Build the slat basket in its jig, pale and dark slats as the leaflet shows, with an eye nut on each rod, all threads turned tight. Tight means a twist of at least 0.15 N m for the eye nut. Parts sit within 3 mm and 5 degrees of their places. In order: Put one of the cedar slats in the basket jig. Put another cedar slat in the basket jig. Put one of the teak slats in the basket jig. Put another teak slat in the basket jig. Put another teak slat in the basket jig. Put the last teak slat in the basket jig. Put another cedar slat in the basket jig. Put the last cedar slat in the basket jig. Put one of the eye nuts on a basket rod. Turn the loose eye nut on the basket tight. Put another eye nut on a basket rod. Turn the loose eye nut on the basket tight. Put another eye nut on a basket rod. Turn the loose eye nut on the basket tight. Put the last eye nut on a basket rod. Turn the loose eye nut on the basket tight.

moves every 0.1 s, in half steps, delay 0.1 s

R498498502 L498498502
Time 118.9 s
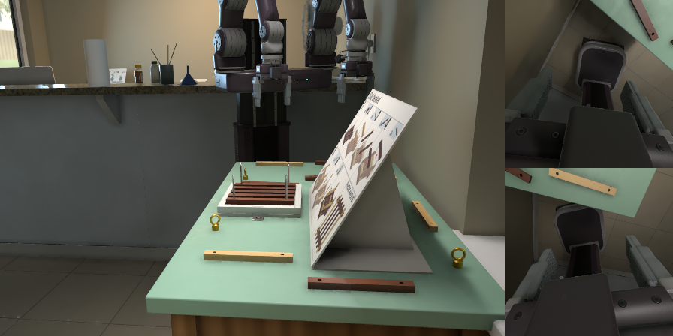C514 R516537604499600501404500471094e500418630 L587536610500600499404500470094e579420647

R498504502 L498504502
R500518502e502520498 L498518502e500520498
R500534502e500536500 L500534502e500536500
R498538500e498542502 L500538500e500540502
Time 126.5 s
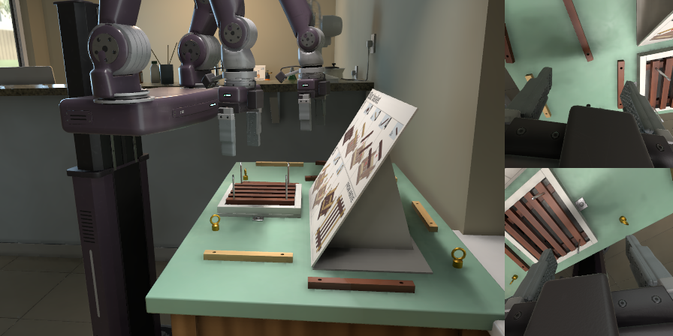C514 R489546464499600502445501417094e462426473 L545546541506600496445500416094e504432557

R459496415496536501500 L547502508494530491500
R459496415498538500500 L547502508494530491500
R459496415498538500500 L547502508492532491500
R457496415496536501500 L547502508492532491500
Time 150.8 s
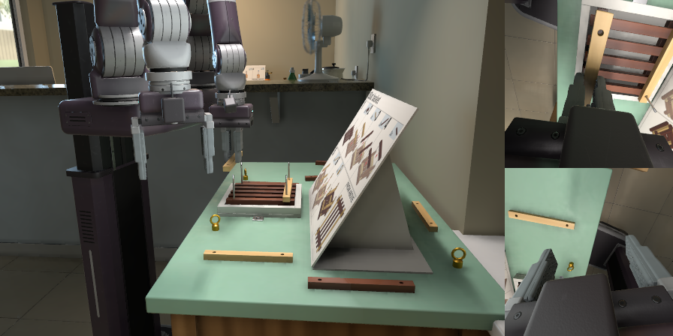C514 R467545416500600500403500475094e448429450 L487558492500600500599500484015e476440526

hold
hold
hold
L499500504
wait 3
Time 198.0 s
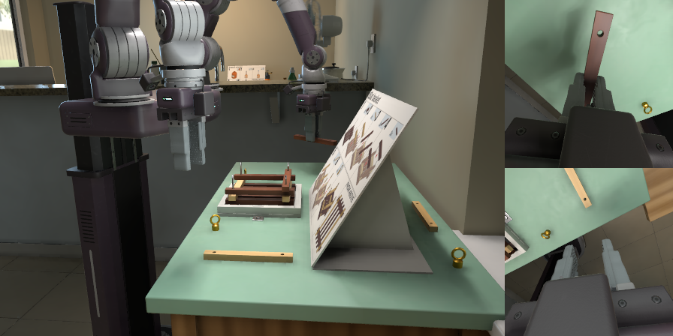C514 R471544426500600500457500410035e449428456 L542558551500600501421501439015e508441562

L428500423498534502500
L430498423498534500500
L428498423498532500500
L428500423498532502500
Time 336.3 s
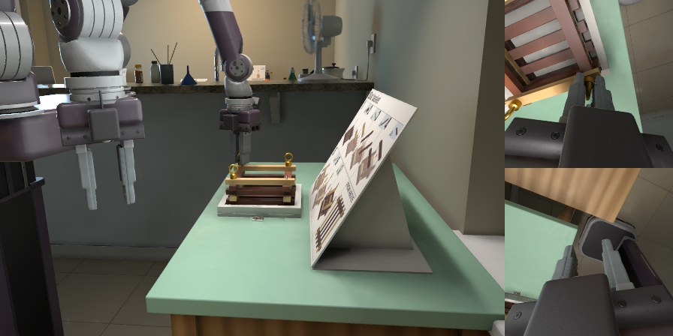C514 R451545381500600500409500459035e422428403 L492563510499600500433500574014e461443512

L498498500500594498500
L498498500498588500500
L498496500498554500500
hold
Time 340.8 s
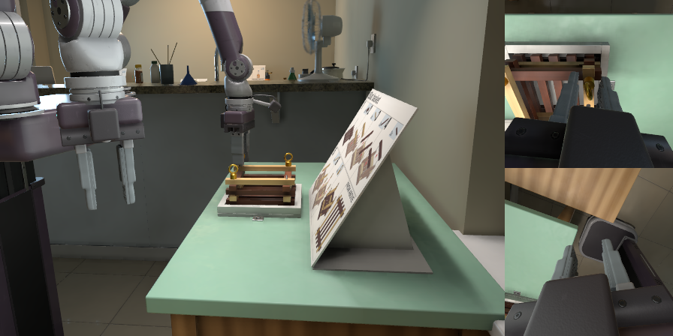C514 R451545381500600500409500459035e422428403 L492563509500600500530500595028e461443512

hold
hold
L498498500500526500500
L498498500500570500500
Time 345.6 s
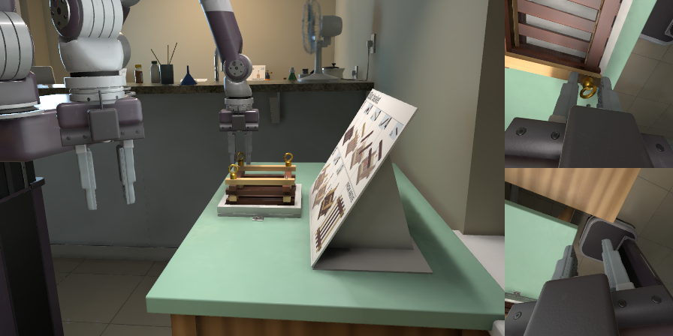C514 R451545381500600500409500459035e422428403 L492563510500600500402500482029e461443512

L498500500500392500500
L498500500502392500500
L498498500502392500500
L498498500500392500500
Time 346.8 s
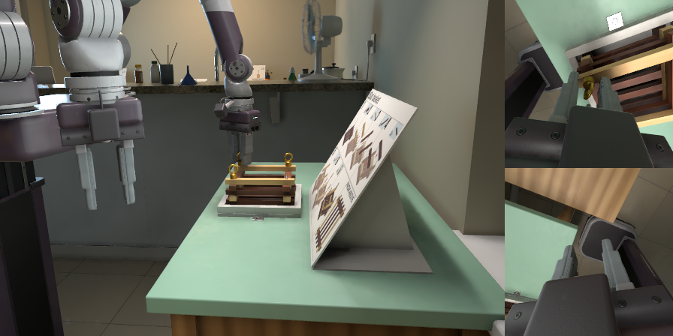C514 R451545381500600500409500459035e422428403 L492563510499600500590500456029e462443512

L498498500502392500500
L498498500500394498500
L498498500500394498500
L498500500502392500500
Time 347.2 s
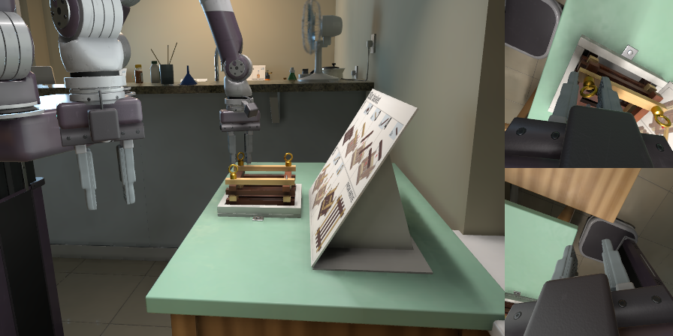C514 R451545381500600500409500459035e422428403 L492563510500600499593500536029e461443512

L500500500502392500500
L500498500500392500500
L498498500500398500500
L498498500500438500500
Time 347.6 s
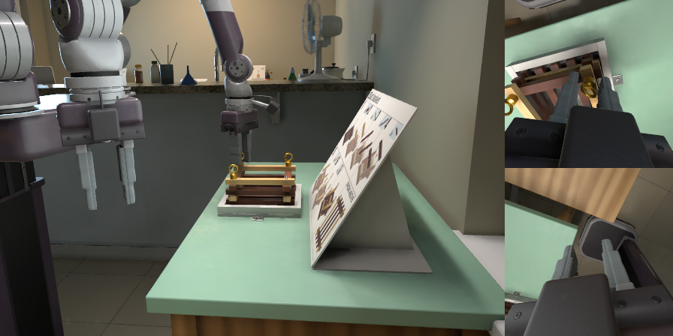C514 R451545381500600500409500459035e422428403 L492563509500600500537501593029e462443512

L498498500500480500500
hold
hold
L498498502500500500472
hold
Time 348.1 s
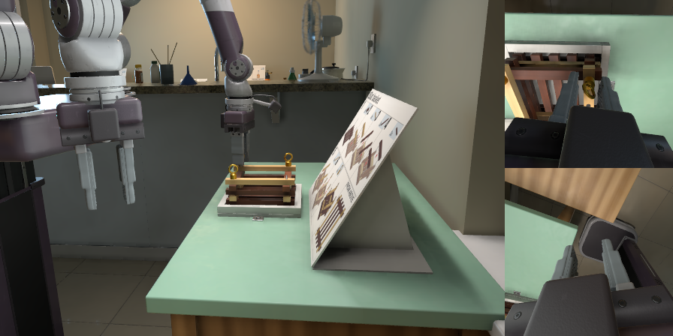C514 R451545381500600500409500459035e422428403 L492563509499600499529501596029e462443512

hold
hold
L498500500500508498500
L498500500500548498500
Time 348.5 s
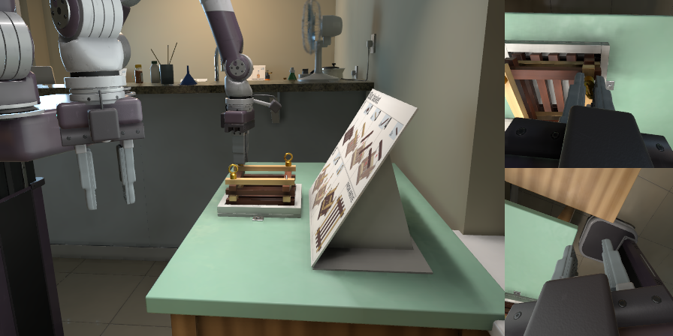C514 R451545381500600500409500459035e422428403 L492563510500600500529501596014e462443512

L498500500500588500500
L498500500500604500500
L498500500500606500500
L498500500498608500500
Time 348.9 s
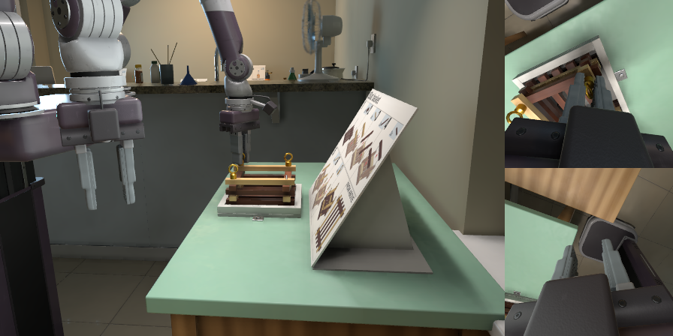C514 R451545381500600500409500459035e422428403 L492563510500600500575500566014e462443512

L498500500498608500500
L498500500498608500500
L498500500498608500500
L498500500498608500500
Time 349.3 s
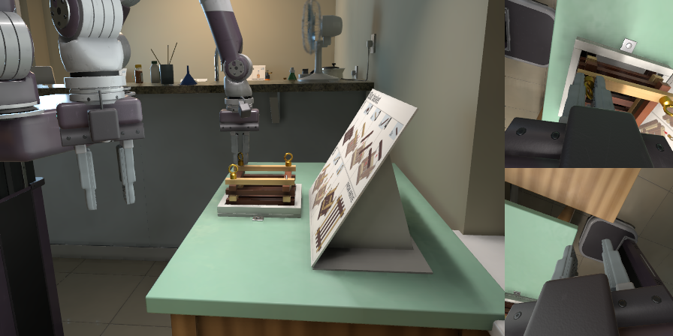C514 R451545381500600500409500459035e422428403 L492563510500600500598500478014e462443512

L498500500498608500500
L498500500498608500500
L498500500498608502500
L498500500498608502500
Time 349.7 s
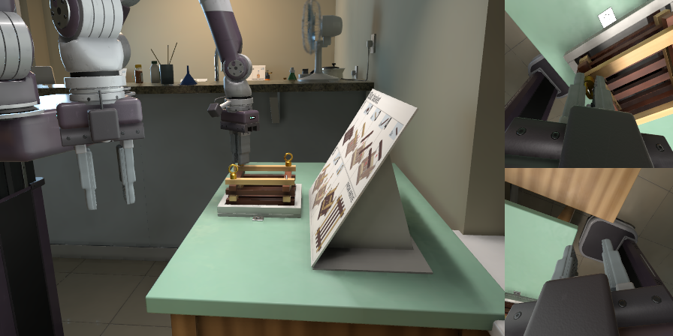C514 R451545381500600500409500459035e422428403 L492563510500600500550500413014e462443512

L498500500498608500500
L498500500498608500500
L498500500498608500500
L498500500500608500500
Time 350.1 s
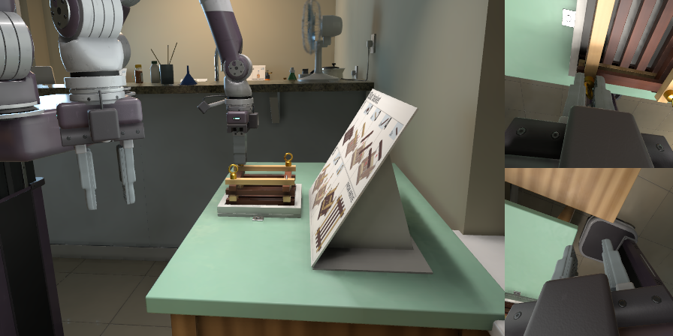C514 R451545381500600500409500459035e422428403 L492563510500600500479500402014e462443512

L498498500500608500500
Re502500500 L498498500498608500500e494504501
L498498500498608500500
L498498500498608500500
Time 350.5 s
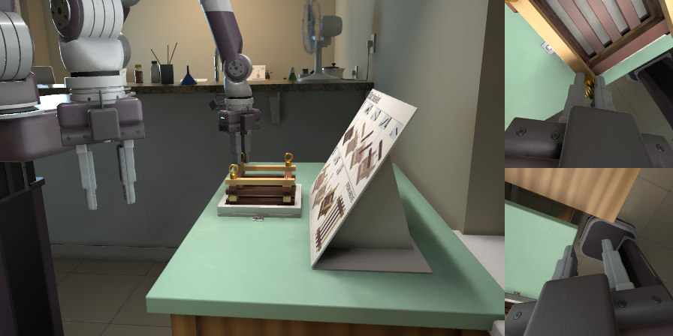C514 R451545381500600500409500459035e422428403 L492563510500600500409500460014e461443512

L498498500498608500500
L498498498500608500500
L498498498500606500500
L498500500498606500500
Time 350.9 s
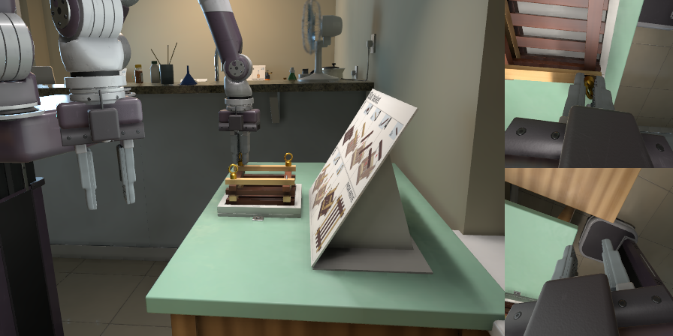C514 R451545381500600499409500459035e422428403 L492563510500600500409500540014e461443512

L498500500498608500500
L498498498500608500500
L498498500498602500500
L498498500498562500500
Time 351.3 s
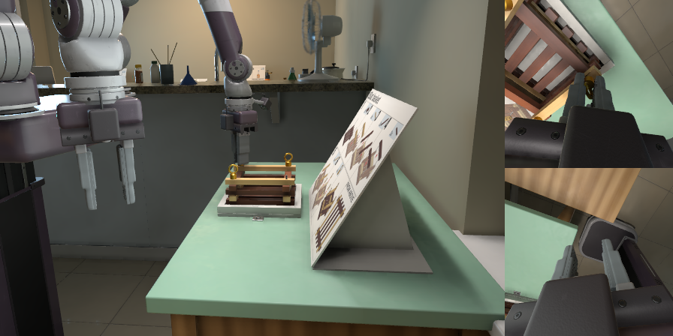C514 R451545381500600500409500459035e422428403 L492563510500600500458500591014e461443512

L498498500500520500500
hold
hold
L498498500500500500514
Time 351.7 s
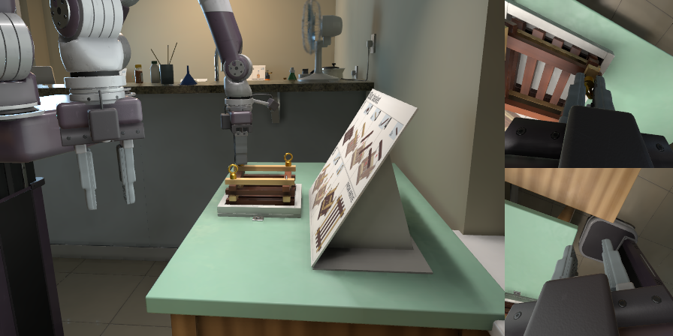C514 R451545381500600500409500459035e422428403 L492563510500600500485500599014e461443512

hold
L498500500
hold
L498500500500492500500
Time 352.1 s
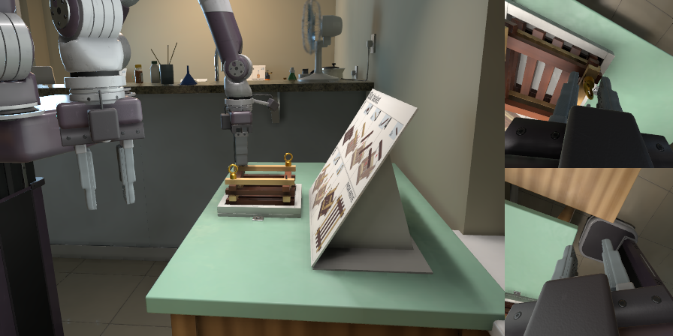C514 R451545381500600500409500459035e422428403 L492563510500600500485500599028e461443512

L498498500500454500500
L498498500500412500500
L498498500500394500500
L498498500500392500500
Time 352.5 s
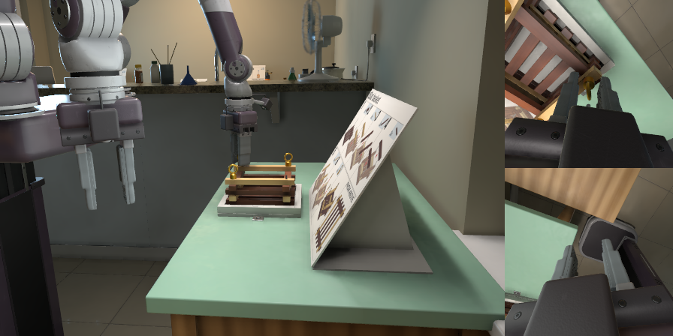C514 R451545381500600500409500459035e422428403 L492563509500600500443500582028e461443512

L498498500502392500500
L498498500502392500500
L498500500500392500500
L498500502500392500500
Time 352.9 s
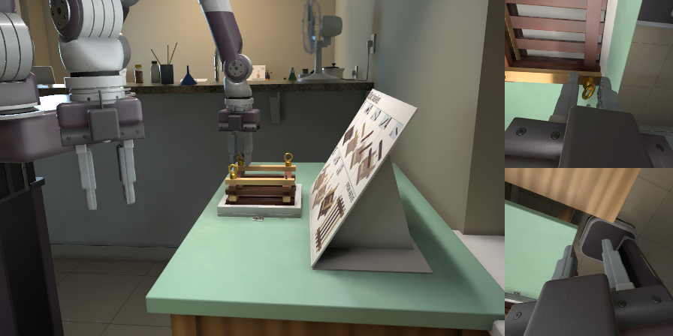C514 R451545381500600500409500459035e422428403 L492563509500600500400500503028e461443512

L498498502500392500500
L498498500500392500500
L498498500500392500500
L498498500500392500500
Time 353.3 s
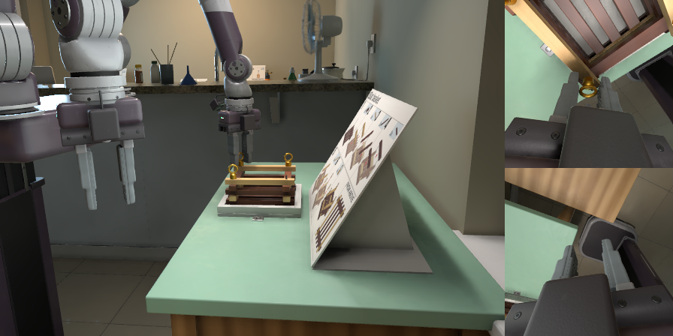C514 R451545381500600500409500459035e422428403 L492563510500600500431500428028e461443512

L498498500500392500500
L498500500502392500500
L498500500500392500500
L498498500500392500500
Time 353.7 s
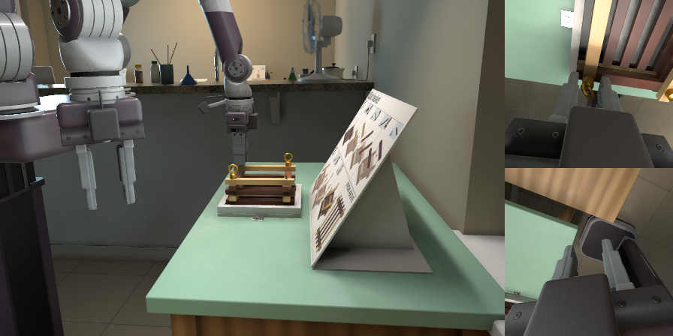C514 R451545381500600500409500459035e422428403 L492563509500600500507500400028e461443512

L498498502500392500500
L498498500500394500500
L498498500500394500500
L498498500500392500500
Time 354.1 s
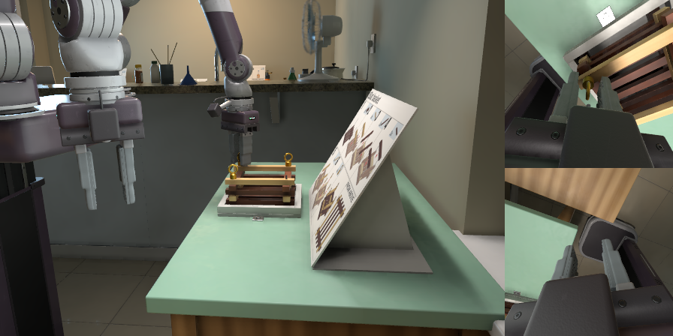C514 R451545381500600500409500459035e422428403 L492563509500600500578500438028e461443512

L498500500500392500500
L498500500502392500500
L498498500502392500500
L498498500500394500500
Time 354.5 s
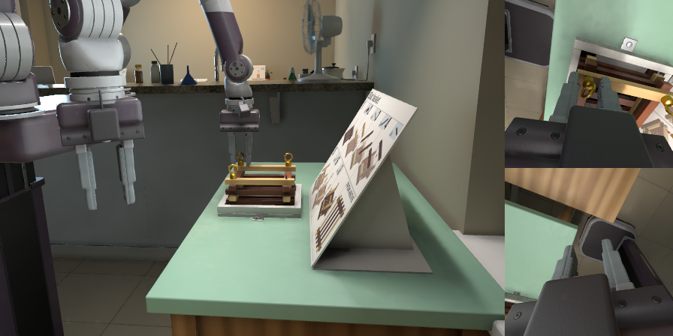C514 R451545381500600500409500459035e422428403 L492563509500600500600500507028e461443512

L498498502500392500500
L498498502502392500500
L498498500502392500500
L498498500500400498500
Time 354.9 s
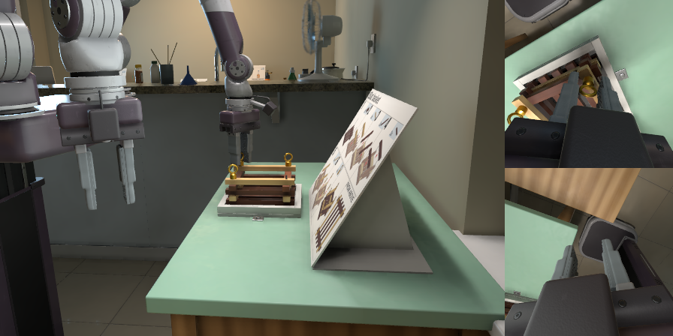C514 R451545381500600500409500459035e422428403 L492563510499600500554500584028e461443512

L498500500500438498500
L498500500500480500500
L498498500
hold
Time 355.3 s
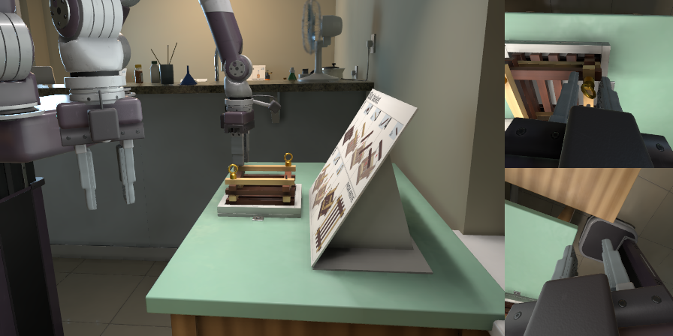C514 R451545381500600500409500459035e422428403 L492563509500600499528501596028e461443512

L498498500500500500472
hold
hold
hold
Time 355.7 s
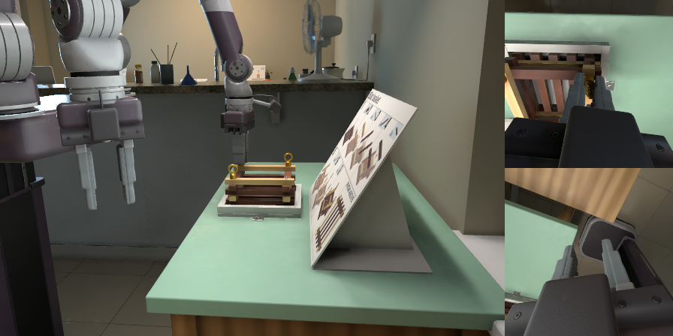C514 R451545381500600500409500459035e422428403 L492563510500600499528501596014e461443512

L498500500500508500500
L498500500500548500500
L498500500500588500500
L498500500500604500500
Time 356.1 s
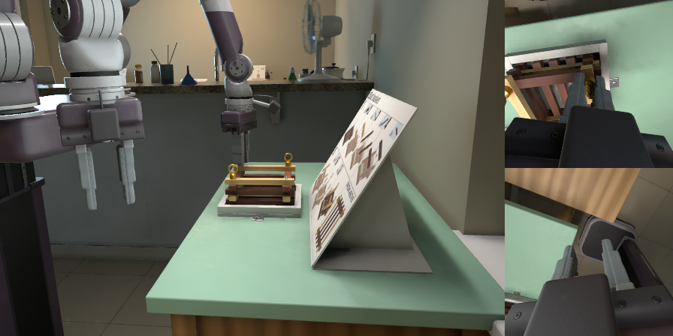C514 R451545381500600500409500459035e422428403 L492563510500600500560500580014e461443512

L498500500500606500500
L498500500498608500500
L498500500498608500500
L498500500498608500500
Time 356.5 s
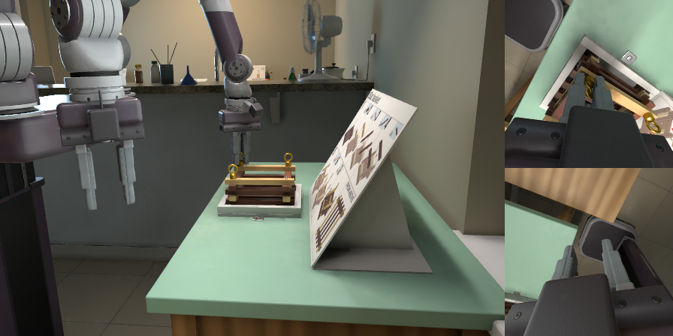C514 R451545381500600500409500459035e422428403 L492563509500600500600500510014e461443512

L498500500498608500500
L498500500498608500500
L498500500498608500500
L500500500498606500500
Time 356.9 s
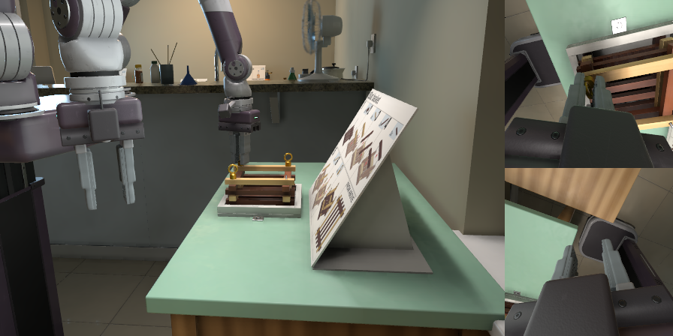C514 R451545381500600500409500459035e422428403 L492563510500600500580500440014e461443512

L500500500498606500500
L500500500500608500500
L500498500500608500500
L498498500498610500500
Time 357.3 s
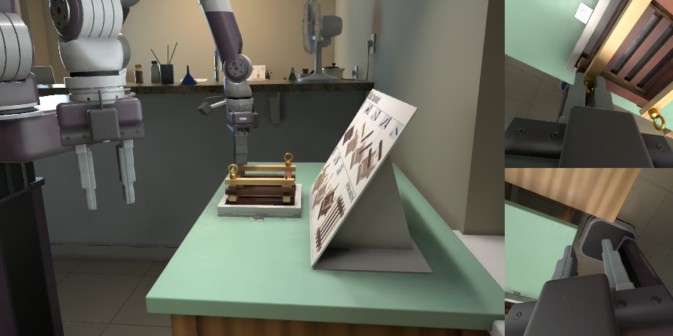C514 R451545381500600500409500459035e422428403 L492563510500600500500500400014e461443512

L498498500498608500500
L498498500498608500500
L498498500498608500500
L498498500498606500500
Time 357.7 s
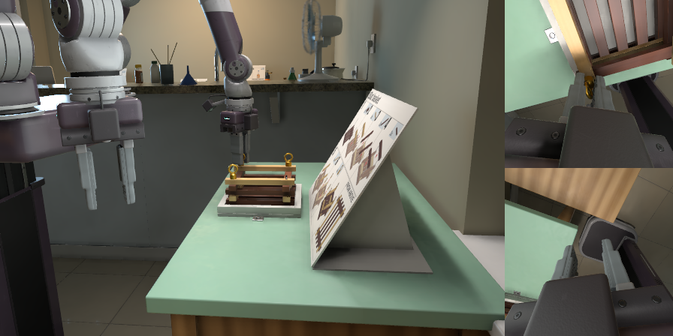C514 R451545381500600500409500459035e422428403 L492563510500600500426500433014e461443512

L498498498498608500500
L498498498498608500500
L498498498498608500500
L498498498500608500500
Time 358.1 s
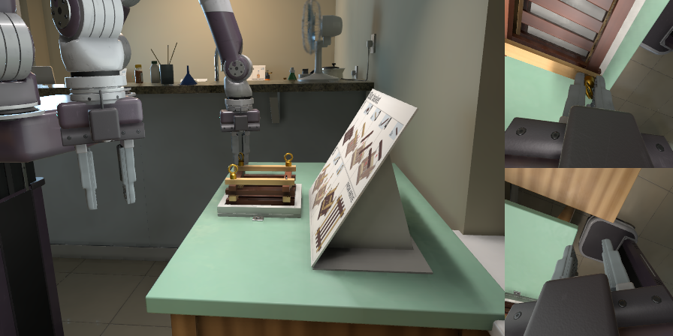C514 R451545381500600499409500459035e422428403 L492563510500600500400500510014e461443512

L498498498500608500500
L496500499498608500500
L496500499498608500500
L496498499498608500500
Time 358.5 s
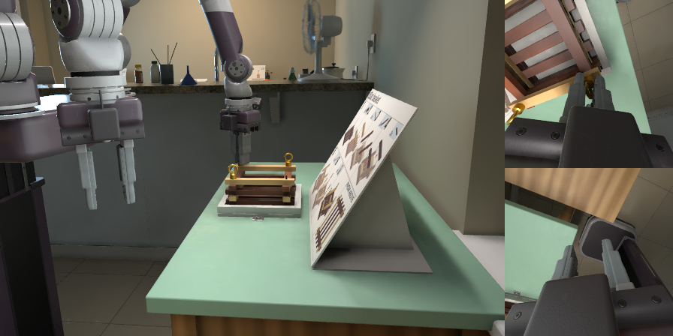C514 R451545381500600499409500459035e422428403 L492563510500600500433500574014e461443512

L498498498498600500500
L498498498500560500500
L498498500500520500500
hold
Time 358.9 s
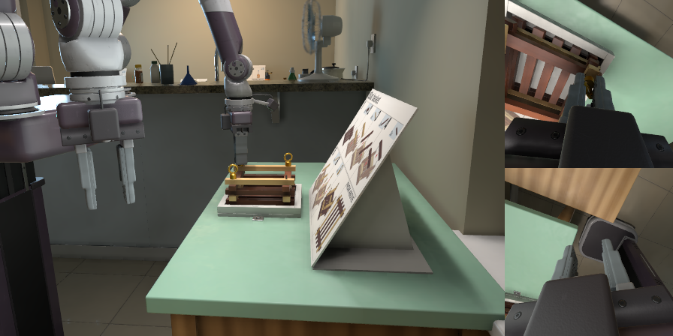C514 R451545381500600500409500459035e422428403 L492563510500600500485500599014e461443512

hold
L498498500500500500514
hold
L498500500
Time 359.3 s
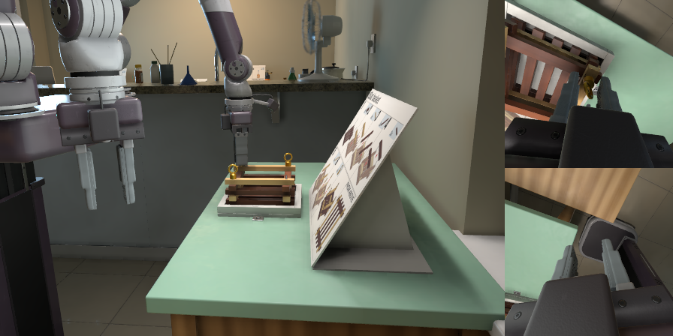C514 R451545381500600500409500459035e422428403 L492563510500600500485500599028e461443512

L498500500
L498498500500492500500
L498498500500454500500
L498500500500412500500
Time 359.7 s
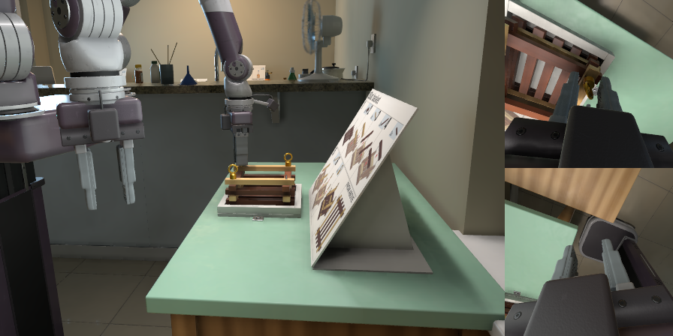C514 R451545381500600500409500459035e422428403 L492563509500600500470500595028e461443512

L498500500500394500500
L498498500500392500500
L498498500502392500500
L498498502502392500500
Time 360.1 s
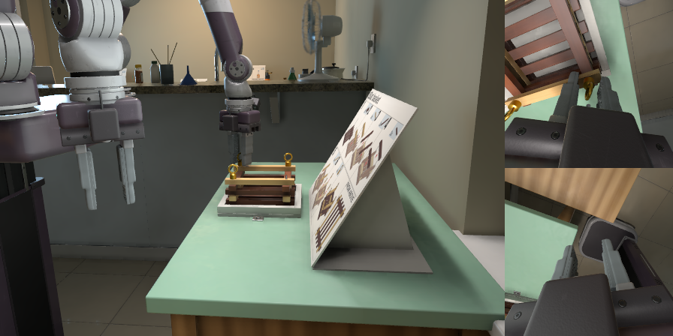C514 R451545381500600500409500459035e422428403 L492563509500600500414500552028e461443512

L498498500500392500500
L498498500500392500500
L498498500500392500500
L498500500500394500500
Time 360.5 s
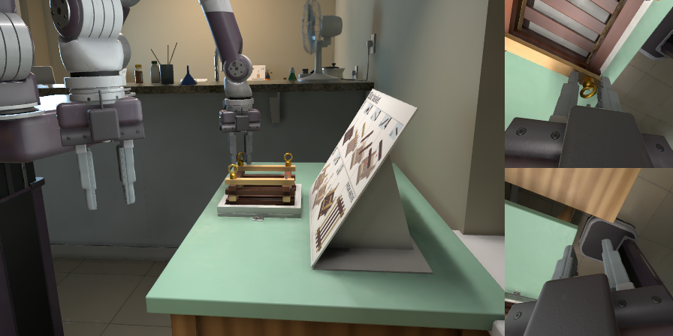C514 R451545381500600500409500459035e422428403 L492563509500600500408500461028e461443512

L498500502500394500500
L498498502502392500500
L498498500502392500500
L498498500500392500500
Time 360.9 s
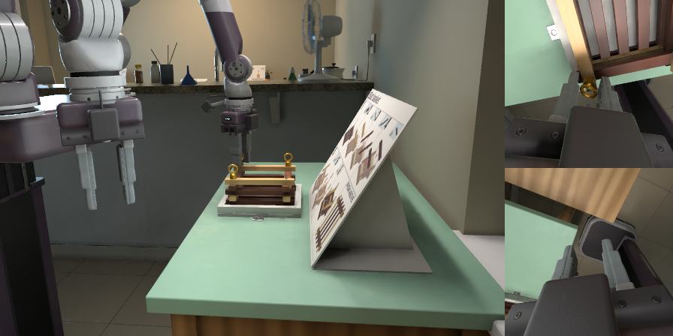C514 R451545381500600500409500459035e422428403 L492563510500600500466500406028e461443512

L498498500500392500500
L498498500500392500500
L498500500500392500500
L498500500500392500500
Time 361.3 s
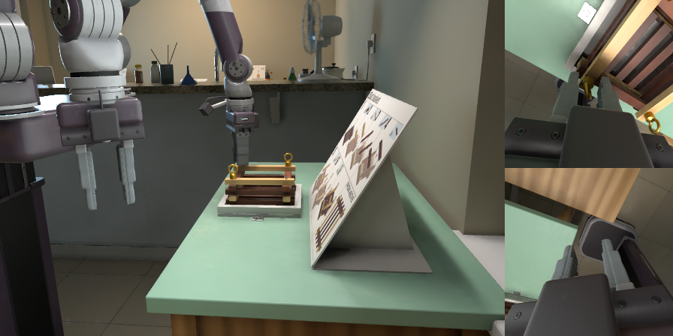C514 R451545381500600500409500459035e422428403 L492563510500600500548500412028e461443512

L498498500500394500500
L498498500500394500500
L498498500502392500500
L498498500502392500500
